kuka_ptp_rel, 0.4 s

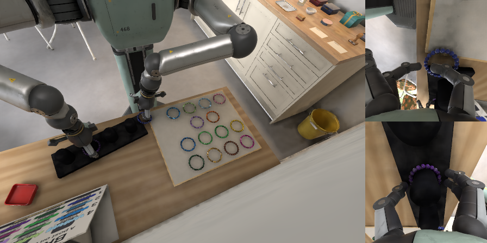R joints 113 60 -128 122 -70 0 -40, 417 -325 40, -2 -1 -100, -99 -14 3, 78, tips 0 -50 145, 23 46 147, 0 46 147, -23 98 133. L joints 91 8 -105 117 -61 -5 19, 325 -85 25, -10 -24 -97, 99 3 -11, 16, tips 0 18 129, 23 -102 129, 0 -16 131, -23 -102 129. Torso joints 744. Base. Camera 780 -141 713, -42 28 -86, 40 91 9

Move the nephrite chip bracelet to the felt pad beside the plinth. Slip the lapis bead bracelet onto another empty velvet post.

R: PTP_REL {A1 2.78, A2 -6.03, A3 3.76, A4 5.67, A5 -3.30, A6 3.05, A7 11.55}
R: GRIP(78.2)
R: SET_ring({ring_x 0.0, ring_y 1.3, ring_z -0.9})
L: PTP_REL {A1 4.78, A2 3.15, A3 -2.65, A4 -10.25, A5 -1.69, A6 12.46, A7 -23.72}
L: GRIP(16.0)
SET_torso({t1 -1.1})
